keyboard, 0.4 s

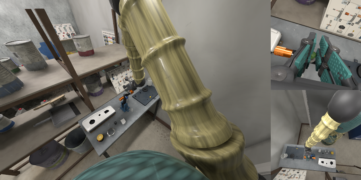R -87 559 650, -52 71 48, 69 1 73, 11. Base. Head -19 42. Camera 801, 0 67 74, 100 0 0

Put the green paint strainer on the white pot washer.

> f10 x11
